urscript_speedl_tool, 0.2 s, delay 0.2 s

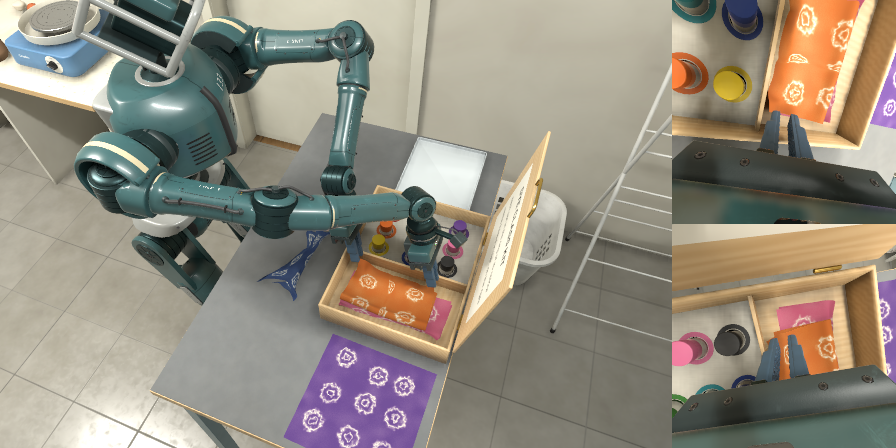R 174 1014 611, 21 93 -31, -37 -22 -90, 13. L 1 1015 686, 17 94 -29, -38 -21 -90, 13. Base. Camera 1091, -4 79 61, 100 5 0

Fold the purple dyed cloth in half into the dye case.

speedl(in_tool([0.010, 0.044, -0.066, 0.09, -0.14, 0.04]), a=5) # right
rq_move(255) # right
speedl(in_tool([0.011, -0.006, -0.083, 0.11, -0.14, 0.00]), a=5) # left
rq_move(226) # left
set_base([0.000, 0.000, 0.00])
